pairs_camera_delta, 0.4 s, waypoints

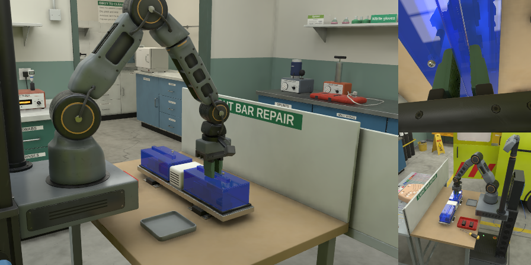R 42 120 1173, -1 97 24, -81 13 -57, 16. Base. Camera 513, 2 -97 -23

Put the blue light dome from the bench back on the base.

position x=+0 y=+4 z=+0 grip=-6 | base forward=+0 left=+0 turn_left=+0.0
